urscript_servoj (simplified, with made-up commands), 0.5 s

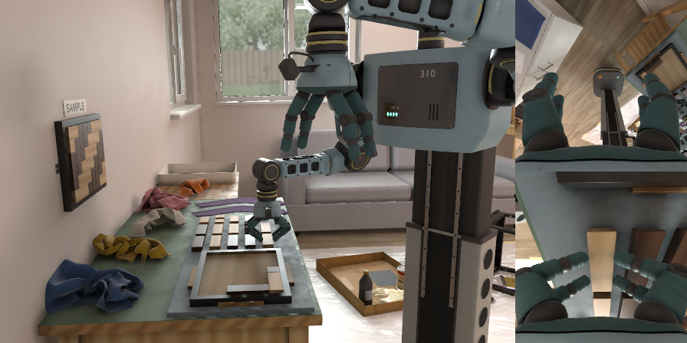R joints -39 13 28 123 27 -90 25, 215 -403 19, 0 0 -100, 77 -64 0, 28, tips 19 -22 109, 19 22 109, -19 23 109, -19 -23 109. L joints 104 19 -87 63 -82 102 -45, 560 109 396, 0 0 -100, 0 -100 0, 112, tips 19 66 131, 19 -66 131, -19 -66 131, -19 66 131. Torso joints 816. Camera 1074 537 491, -65 -74 -20, -75 66 -2
right: servoj([-0.6839, 0.2301, 0.4821, 2.1400, 0.4640, -1.5741, 0.4332])
right: rq_move(191)
right: set_thumb([0.019, -0.022, 0.109])
right: set_index([0.019, 0.022, 0.109])
right: set_middle([-0.019, 0.023, 0.109])
right: set_ring([-0.019, -0.023, 0.109])
left: servoj([1.8089, 0.3367, -1.5208, 1.1047, -1.4246, 1.7862, -0.7804])
left: rq_move(0)
left: set_thumb([0.019, 0.066, 0.131])
left: set_index([0.019, -0.066, 0.131])
left: set_middle([-0.019, -0.066, 0.131])
left: set_ring([-0.019, 0.066, 0.131])
set_torso([0.816])

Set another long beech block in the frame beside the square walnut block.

right: servoj([-0.6817, 0.2298, 0.4794, 2.1265, 0.4619, -1.5622, 0.4294])
right: rq_move(195)
right: set_thumb([0.019, -0.020, 0.109])
right: set_index([0.019, 0.020, 0.109])
right: set_middle([-0.019, 0.020, 0.109])
right: set_ring([-0.019, -0.020, 0.109])
